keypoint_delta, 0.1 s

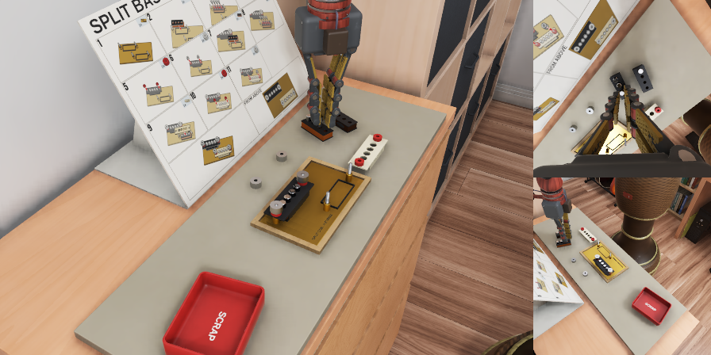R 93 494 777, 1 100 -1, 97 -1 24, 8. Camera 1335, 0 63 77, 100 0 0

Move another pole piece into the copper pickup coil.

R501511500503499501495500499
